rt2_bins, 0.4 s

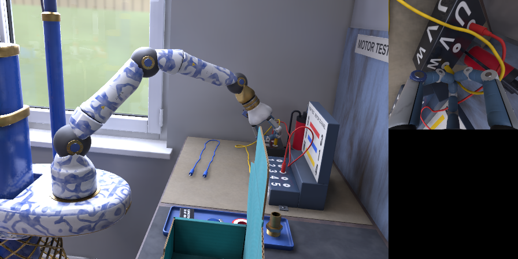R 715 255 82, 64 6 -76, 76 5 65, 2, tips 0 -6 130, 9 5 132, -9 4 133. Base. Camera 530 -1001 496, -9 95 -31, 99 11 6

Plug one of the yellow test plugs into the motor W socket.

0 128 128 120 128 128 128 255 128 128 128 130 129 129 126 129 129 128 128 128
